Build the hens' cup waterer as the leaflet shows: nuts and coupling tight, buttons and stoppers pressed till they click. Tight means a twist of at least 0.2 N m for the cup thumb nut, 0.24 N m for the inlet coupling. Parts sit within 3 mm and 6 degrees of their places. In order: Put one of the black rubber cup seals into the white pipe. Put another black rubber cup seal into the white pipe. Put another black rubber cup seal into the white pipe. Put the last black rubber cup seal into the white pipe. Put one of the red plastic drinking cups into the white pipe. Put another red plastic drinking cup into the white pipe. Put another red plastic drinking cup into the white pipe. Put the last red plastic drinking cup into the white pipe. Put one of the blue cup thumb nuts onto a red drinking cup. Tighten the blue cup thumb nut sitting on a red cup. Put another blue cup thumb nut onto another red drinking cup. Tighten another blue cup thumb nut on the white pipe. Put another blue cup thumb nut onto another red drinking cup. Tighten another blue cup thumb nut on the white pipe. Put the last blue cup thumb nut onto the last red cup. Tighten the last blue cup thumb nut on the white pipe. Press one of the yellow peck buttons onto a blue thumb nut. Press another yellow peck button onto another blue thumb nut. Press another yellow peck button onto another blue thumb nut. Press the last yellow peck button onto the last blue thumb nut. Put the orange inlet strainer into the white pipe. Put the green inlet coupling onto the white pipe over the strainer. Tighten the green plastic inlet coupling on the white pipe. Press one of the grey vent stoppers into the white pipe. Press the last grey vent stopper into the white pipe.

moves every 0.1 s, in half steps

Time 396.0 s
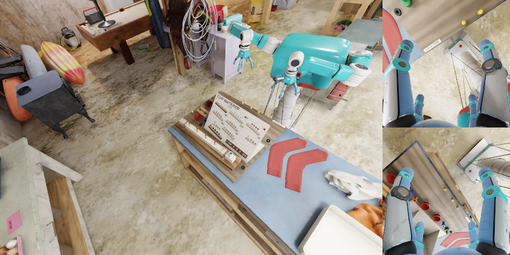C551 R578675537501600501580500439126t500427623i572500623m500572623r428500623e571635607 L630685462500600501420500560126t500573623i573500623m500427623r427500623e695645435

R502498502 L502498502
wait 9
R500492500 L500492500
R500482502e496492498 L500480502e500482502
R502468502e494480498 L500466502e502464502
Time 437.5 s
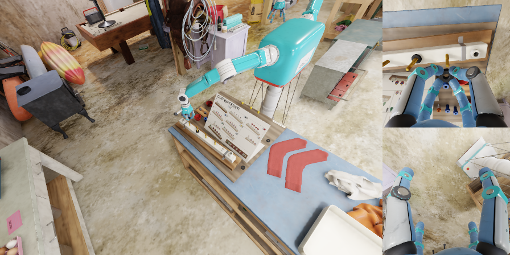C551 R667645649500600499425500433126t500427623i572500623m500572623r428500623e736613646 L468710444501600500401501512019t500516623i516500624m500483624r484500624e530620443

L494528498t500494497i493502497r506502497e485514517
L498522498i493502497r506502497
L498520500i493502497m501505498r506502498
L502526498t500495498i493502497r506502498
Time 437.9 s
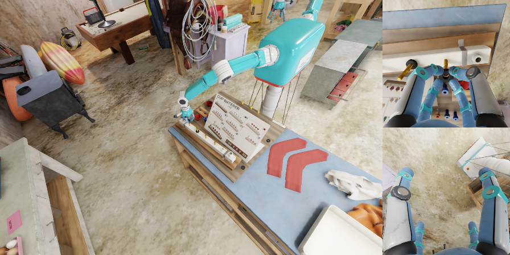C551 R667645649500600499425500433126t500427623i572500623m500572623r428500623e736613646 L467717444501600500401501513019t500515623i515500624m500483624r484500623e527623445

L500528500i493502497r506502498
L500530500i493502497r507502498
L500530500t500494497i493502497r507502497
L500530500i493502497r507502497
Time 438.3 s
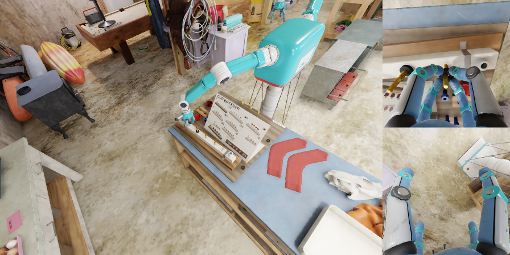C551 R667645649500600499425500433126t500427623i572500623m500572623r428500623e736613646 L467723444501600500401501513019t500515623i515500624m500483624r483500624e525627447

L502528500i493502497r508502497
L502532500t500499500m500508497r508500497
L500536500t500498500r509500496
L502534502i492500497m500509497r510500496
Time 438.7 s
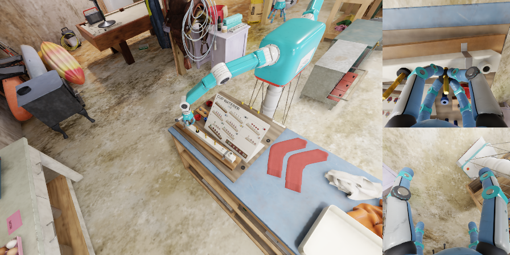C551 R668645649500600499425499433126t500427623i572500623m500572623r428500623e736613646 L467726444499600500401499512016t500512621i515500623m500482623r483500624e525630448

Li492500497
hold
hold
L502524502t500499500i493500497m500508497r509500496
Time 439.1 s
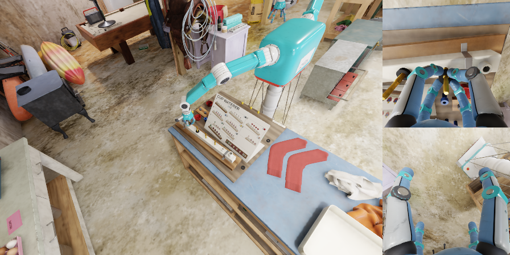C551 R668645649500600499425499433126t500427623i572500623m500572623r428500623e736613646 L467726444499600500401499512016t500512621i515500623m500482623r483500624e525629448

L504514502t500504501i498500499m500503499r504500498
L504506502t500508502i504500500m500498500r498500499
L504500502t500509502i506500500m500496500r496500499
L502498504t500509502i506500500m500495500
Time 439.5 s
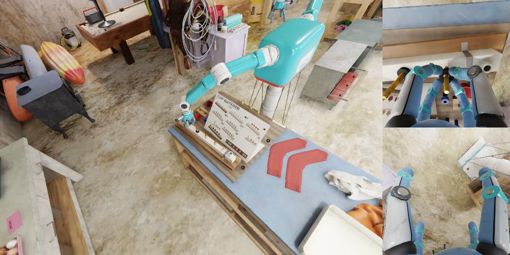C551 R667645649500600499425500433126t500427623i572500623m500572623r428500623e736613646 L468726444500600499401500513023t500517622i518500623m500481623r481500623e525628448

Lt500507501i505500500m500497500r497500500
Lt500502500i502500500
Lt500499500
hold
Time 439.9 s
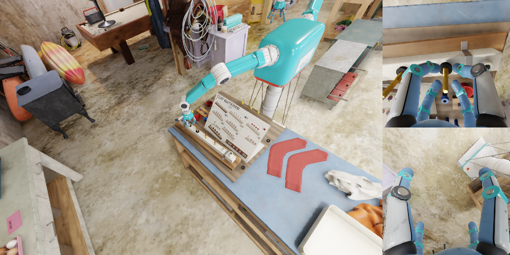C551 R667645649500600499425500433126t500427623i572500623m500572623r428500623e736613646 L468726445501600500401501513031t500523623i522500623m500479623r479500623e525628448

Lt500503500i504500500m500496500r496500500
hold
L502496498m500496500
hold
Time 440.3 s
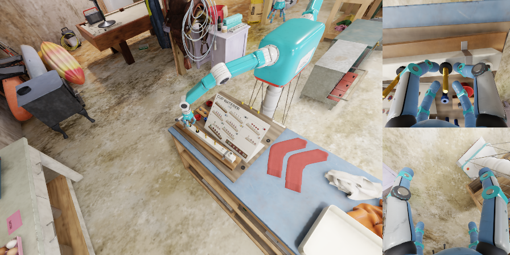C551 R667645649500600499425500433126t500427623i572500623m500572623r428500623e736613646 L468726445501600500401501513037t500525623i525500623m500475623r475500623e525628448

L500492500
L500470500
L502442500
L504416504500496500500
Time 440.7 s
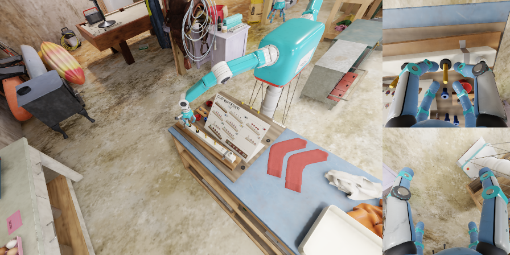C551 R667645649500600499425500433126t500427623i572500623m500572623r428500623e736613646 L468719445500600500401500513038t500525623i526500623m500474623r475500623e527624446

L509406514500492500500
L520426537500482500500
L532458561500472500500
L539488580500468498500
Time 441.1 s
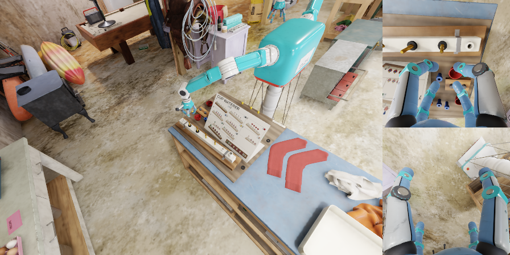C551 R667645649500600499425500433126t500427623i572500623m500572623r428500623e736613646 L472704453500600500400500499038t500525623i526500623m500474623r475500623e534616440

L544510594500466498500
L546520600500464500500
L546522598500464500500
L546522598502464500500
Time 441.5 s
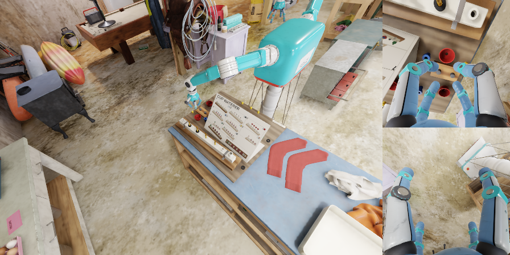C551 R667645649500600499425500433126t500427623i572500623m500572623r428500623e736613646 L480707471500600499403500477038t500525623i526500623m500474623r475500623e533616441

L546522596502464500500
L546522596500464500500
L546522596500464498500e468512543
L546522598500464498500
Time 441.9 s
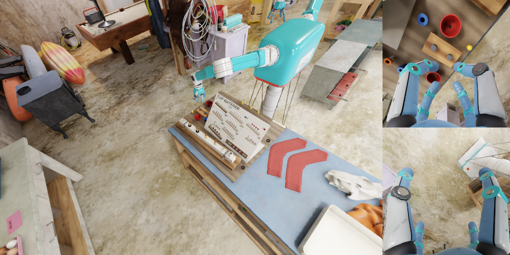C551 R667645649500600499425500433126t500427623i572500623m500572623r428500623e736613646 L492714496500600500414500449038t500525623i526500623m500474623r475500623e527619448

L544520598500466500500
L546522596500464500500
L546520596502464500500
L546520598502464500500
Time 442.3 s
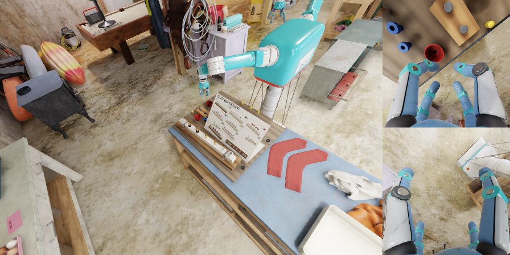C551 R667645649500600499425500433126t500427623i572500623m500572623r428500623e736613646 L502719518500600500430500428038t500525623i526500623m500474623r475500623e519623461

L544518598500466500500
L542516596500468500500
L540514592500472500500e481522585
L533510577500482500500e489514571
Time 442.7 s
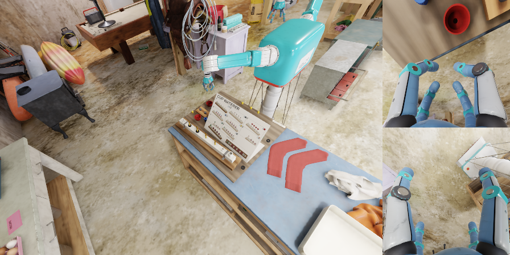C551 R667645649500600499425500433126t500427623i572500623m500572623r428500623e736613646 L511723539500600500449500414038t500525623i526500623m500474623r475500623e514629479

L522504555500492500500
L513500527
hold
hold
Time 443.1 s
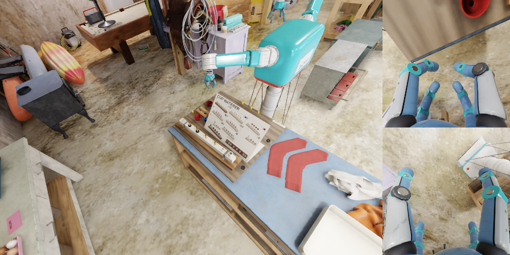C551 R667645649500600499425500433126t500427623i572500623m500572623r428500623e735614646 L514724547500600499452499412038t500525623i526500623m500474623r475500623e513630487

hold
hold
B495500501
B485500502
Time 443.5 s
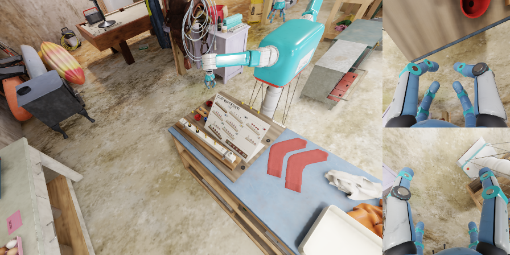C551 R667645649500600499425500433126t500427623i572500623m500572623r428500623e736614645 L514724547500600499452500412038t500525623i526500623m500474623r475500623e514630486

B475500503
B465500504
L504496496 B456500506
B449500507
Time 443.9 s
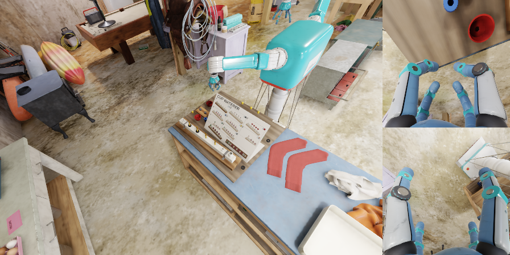C551 R677645638500600499426500433126t500427623i572500623m500572623r428500623e745614635 L524724534500600499453500412038t500525623i526500623m500474623r475500623e524630474

B443500509
B438500509
B434500510
B433500510
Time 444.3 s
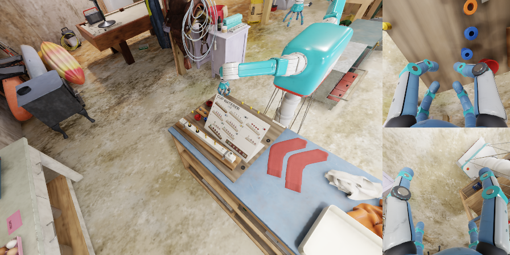C551 R693645619500600499427500431126t500427623i572500623m500572623r428500623e762614617 L543724512500600500455500411038t500525623i526500623m500474623r475500623e544631452

B434500510
B436500511
B440500511
B446500511
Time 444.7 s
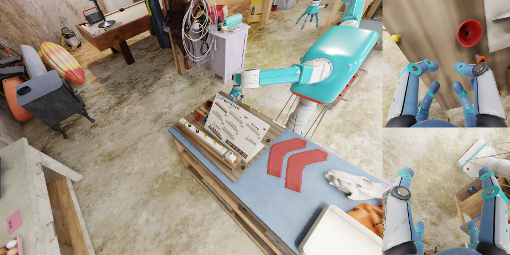C551 R709645601500600499428500430126t500427623i572500623m500572623r428500623e779614599 L560724493500600500456500410038t500525623i526500623m500474623r475500623e564631430

B453500510
B462501510
B472501509
B482501510
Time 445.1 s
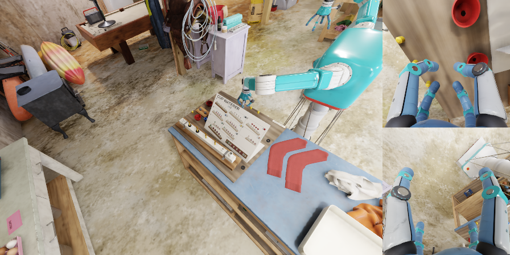C551 R722645587500600500429500430126t500427623i572500623m500572623r428500623e790614588 L575724477500600500457500410038t500525623i526500623m500474623r475500623e577631417

B491501507
B491501495
B482501478
B475501464
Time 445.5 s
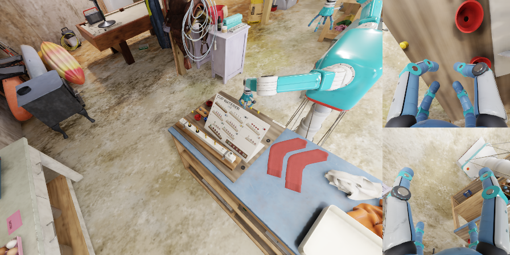C551 R728645584501600499427500431126t500427623i572500623m500572623r428500623e797614581 L578725477501600499454500411038t500525623i526500623m500474623r475500623e580631415

L510492494502500502500 B476499466
B484498473
R492502508 B496497482
L492502506 B510498490
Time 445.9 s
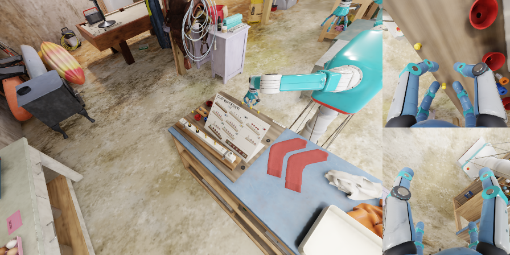C551 R742645575500600500423500436126t500427623i572500623m500572623r428500623e810614570 L585724480499600500449500414038t500525623i526500623m500474623r475500623e581631420

B523498489
R496498502 L498500500 B534498486
B544498485
B553498483
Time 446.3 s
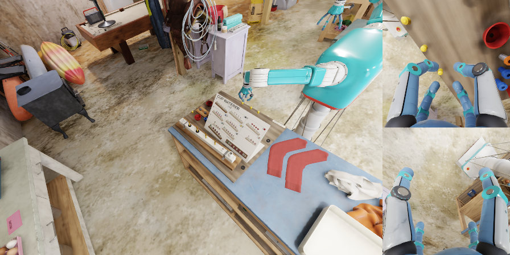C551 R738645586500600500420500440126t500427623i572500623m500572623r428500623e806614577 L577724497500600500445500417038t500525623i526500623m500474623r475500623e571631437

B560498482
B563497480
B563497481
B560497487
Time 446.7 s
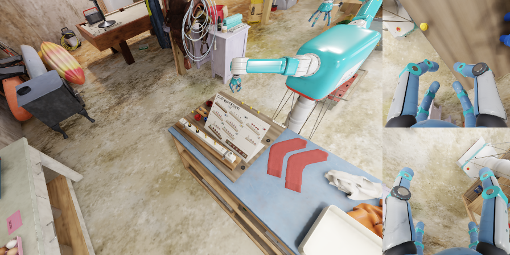C551 R730645605500600499416500446126t500427623i572500623m500572623r428500623e798614591 L563724529500600500439500421038t500525623i526500623m500474623r475500623e553631469

B554496490
B546496493
B537495503
B524495510
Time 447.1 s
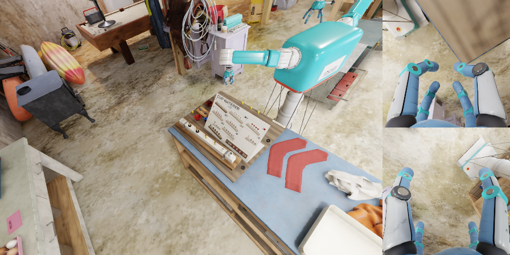C551 R726645620500600499412500452126t500427623i572500623m500572623r428500623e793614601 L554725555500600500434500425038t500525623i526500623m500474623r475500623e540631495

B511494516
B502495517
B495495516
B489496521
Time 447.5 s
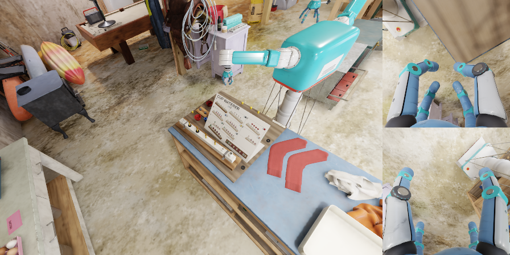C551 R721645623500600499415500448126t500427623i572500623m500572623r428500623e788614608 L552724549500600500438500422038t500525623i526500623m500474623r475500623e541631490

L500498498 B485497525
R500496498 B481498531
B477499540
L502496496500498500500 B473501549
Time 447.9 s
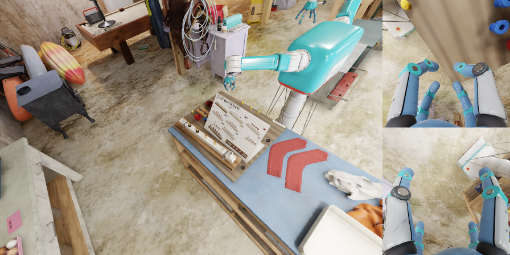C551 R714645622500600499420500440126t500427623i572500623m500572623r428500623e782614613 L554724532500600500445500416038t500525623i526500623m500474623r475500623e550631468

R500498498 B469502559
B467503571
L500498498 B465503581
L500498498 B463504590
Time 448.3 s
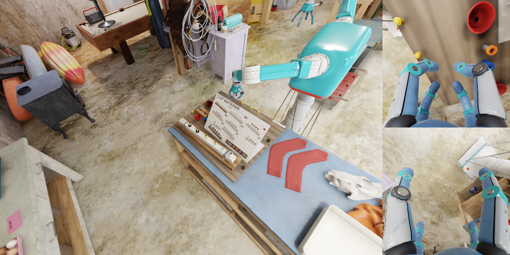C551 R705645614500600499432500426126t500427623i572500623m500572623r428500623e773614618 L563724497500600500462500408038t500525623i526500623m500474623r475500623e568631437

R500498500 B462505596
B462506603
L500498498 B462507608
R498498498500498500500 B462508608
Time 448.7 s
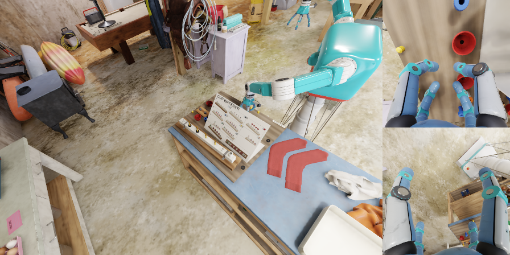C551 R693645604500600499450500414126t500427623i572500623m500572623r428500623e759614623 L580724459500600500483500402038t500525623i526500623m500474623r475500623e598630401

B464510604
B467511600
B471513595
B473513591
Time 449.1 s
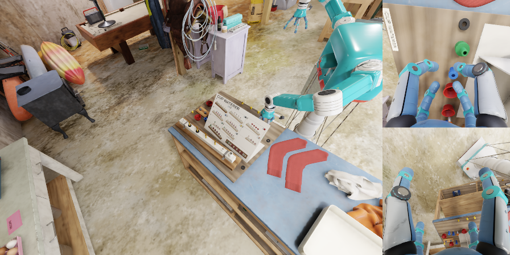C551 R683645593500600500469500405126t500427623i572500623m500572623r428500623e744614625 L602724427500600500503500400038t500525623i526500623m500474623r475500623e632630375

L498498500 B477514585
R504498502 L500496502 B481516575
B484517566
B488517557
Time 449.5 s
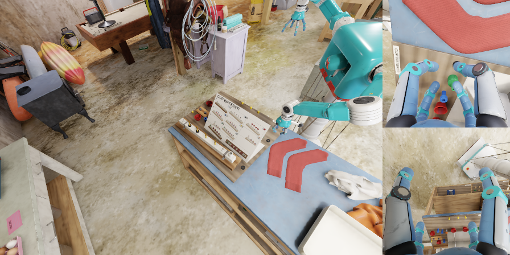C551 R677645584500600500483500402126t500427623i572500623m500572623r428500623e732614624 L619724409500600500517500401038t500525623i526500623m500474623r475500623e656630361

B493518547
R500498500500502500500 L498500500
L496500502
R500500502
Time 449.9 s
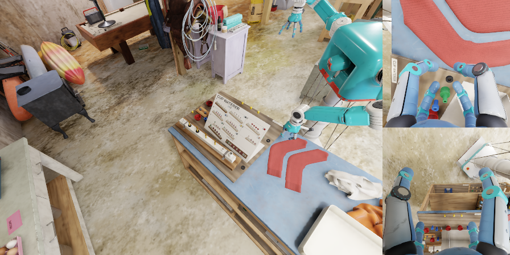C551 R669645579501600500490500400126t500427623i572500623m500572623r428500623e722614624 L627725400500600500525500403038t500525623i526500623m500474623r475500623e668631356

R506498504
hold
hold
L498498500
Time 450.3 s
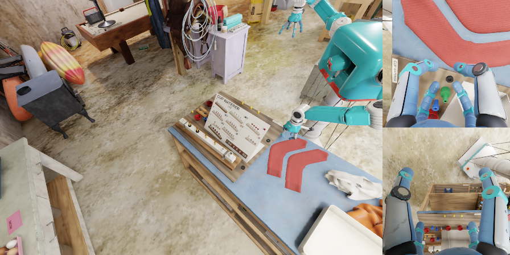C551 R670645580500600500490500400126t500427623i572500623m500572623r428500623e722614624 L627724400500600500525500403038t500525623i526500623m500474623r475500623e668631356

hold
hold
hold
L478508509500506500500 B500500500
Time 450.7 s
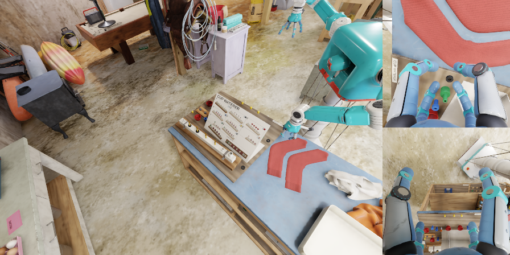C551 R670645580500600500490500400126t500427623i572500623m500572623r428500623e722614624 L627724401500600500525500403038t500525623i526500623m500474623r475500623e667631356

L453518520500514500500
L433528529500522500500
L423532535500526500500
L433528531500522500500
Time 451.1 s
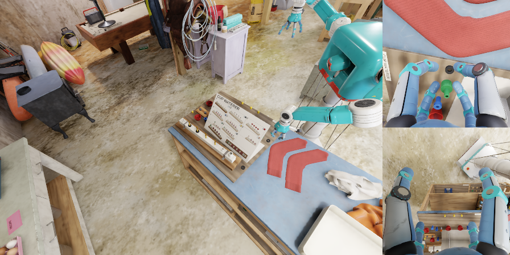C551 R670645580500600500490500400126t500427623i572500623m500572623r428500623e722614624 L613730406500600500510500401038t500525623i526500623m500474623r475500623e659638366

L453520522500516502500
L476508511500508502500
hold
hold
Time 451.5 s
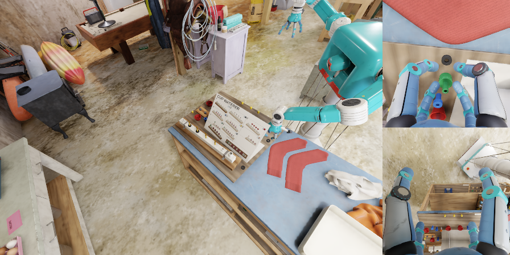C551 R670645580500600500490500400126t500427623i572500623m500572623r428500623e722614624 L606734409500600500503500400038t500525623i526500623m500474623r475500623e655642371

hold
L500512498
L500526498
L500534500
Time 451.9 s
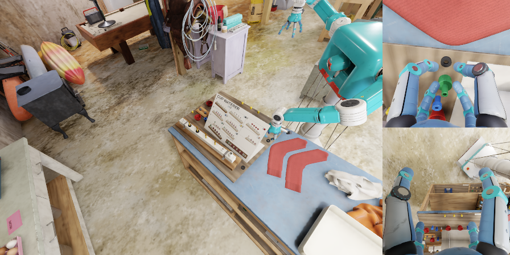C551 R670645580500600500490500400126t500427623i572500623m500572623r428500623e722614624 L606737409500600500503500400038t500525623i526500623m500474623r475500623e655644372

L500536500
L502538500
L500538500
L500534500
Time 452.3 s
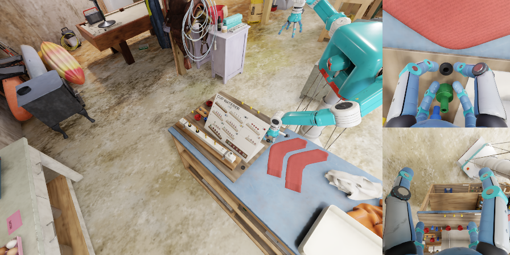C551 R670645580500600500490500400126t500427623i572500623m500572623r428500623e722614624 L606745409500600500503500400038t500525623i526500623m500474623r475500623e655650375

L502528500
L502514500
hold
hold
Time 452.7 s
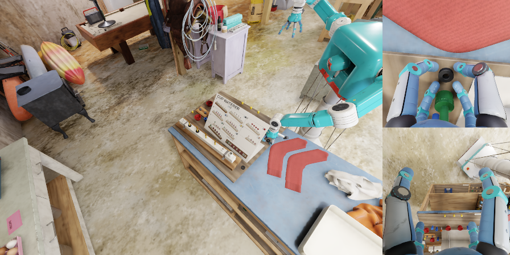C551 R670645580500600500490500400126t500427623i572500623m500572623r428500623e722614624 L606749409500600500503500400038t500525623i526500623m500474623r475500623e654652376

hold
Lt500495500i496500500m500504500r504500500
hold
Lm500505500r504500500
Lt500494499i496500500m500505500r505500500
Lt500494499i496500500m500505500
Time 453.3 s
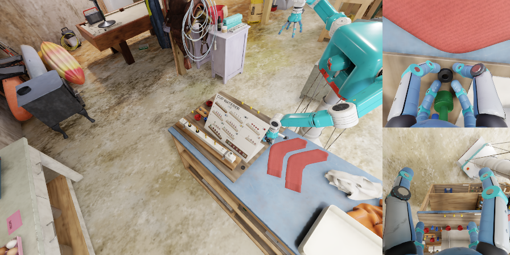C551 R670645580500600500490500400126t500427623i572500623m500572623r428500623e722614624 L606749409500600499503499400031t500523624i522500623m500479623r479500623e654652376

Lt500494499i496500500m500505500r505500500
Lt500495500i496500500m500505500r505500500
Lt500497500i496500500m500505500r505500500
Lt500499500i499500500m500501500r501500500
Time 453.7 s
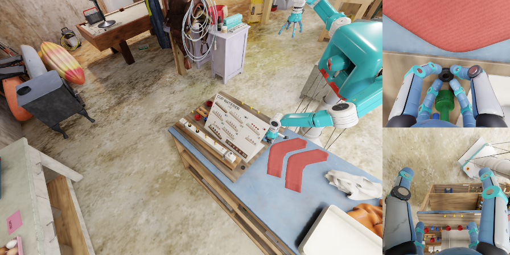C551 R670645580500600500490500400126t500427623i572500623m500572623r428500623e722614624 L606749409500600500503500400023t500518624i519500623m500482624r483500624e654652376

Lt500496498i494500498m500507497r506500497
L502488496t500495497i493500496m500507496r507500496
L504462494500502500500i494500497
L511444482500506500500t500496498
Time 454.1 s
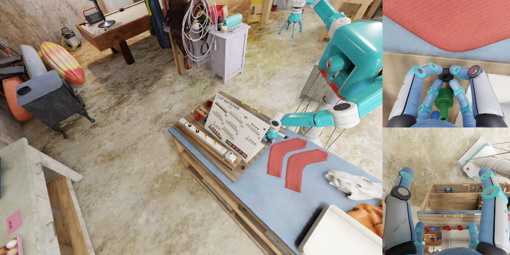C551 R670645580501600500490500400126t500427623i572500623m500572623r428500623e722614624 L606746409500600500502500400021t500517623i518500623m500483623r484500623e655650374

L524444459500510500500r505500498
L537454434500512500500
L547466418500514500500e547456432
L552472410500516500500e555460432
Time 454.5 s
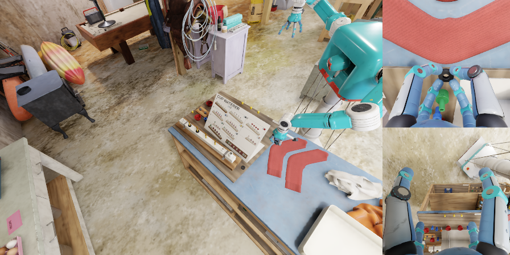C551 R670645580501600500490500400126t500427623i572500623m500572623r428500623e722614624 L614736396500600500494500400020t500517623i518500622m500484622r484500623e662640361

L552474408500518500500e559464436
L552474408500518500500
L552474408500516500500
L552474410500516498500
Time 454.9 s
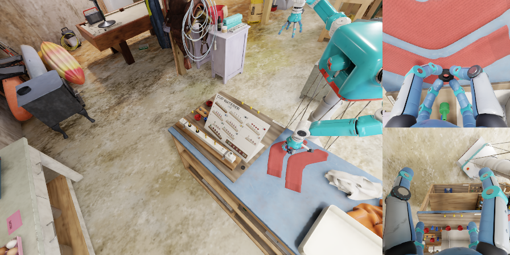C551 R670645580501600500490500400126t500427623i572500623m500572623r428500623e722614624 L625731375499600500481500402020t500517622i518500622m500484622r484500623e676633348

L552474410500518498500
L550474408500518500500
L552474408500516500500
L550472408500516500500
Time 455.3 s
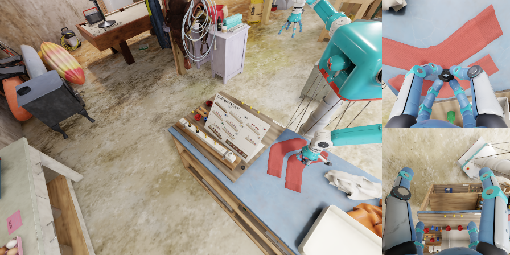C551 R670645580501600500490500400126t500427623i572500623m500572623r428500623e722614624 L636725355500600500468500405020t500517622i518500622m500484622r484500623e691627340

L550472410500516500500
L550472410500516500500
L550472408500518500500
L548472408500518500500m500504499
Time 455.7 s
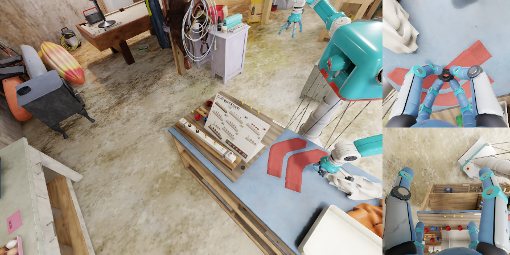C551 R670645580501600500490500400126t500427623i572500623m500572623r428500623e722614624 L647719335500600500456500410020t500517622i518500622m500484622r484500623e704621336

L548470408500518500500
L550470408500518500500
L548470410498516500500
L548470410498516500500
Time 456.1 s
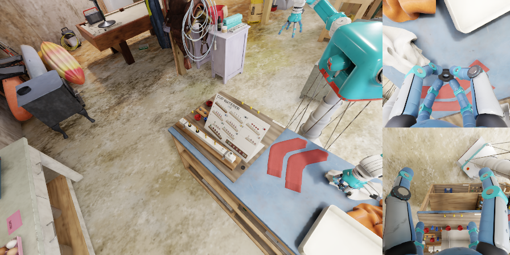C551 R670645580500600500490500400126t500427623i572500623m500572623r428500623e722614624 L656714317500600500446500416020t500517622i518500622m500483623r484500623e713617335

L548470408500518500500
L548470408500518500500
L548472410500518500500
L541474422500516500500
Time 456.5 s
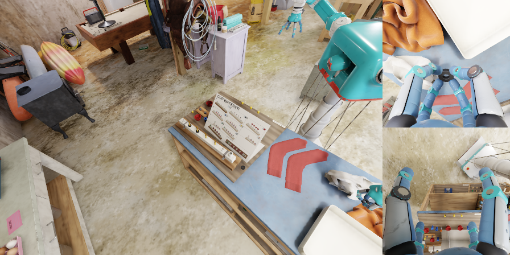C551 R670645580500600500490500400126t500427623i572500623m500572623r428500623e722614624 L668707294500600500435500424020t500517622i518500622m500483623r484500623e715617335

L532480441498512500500
L521488463498508500500
L509494486
hold
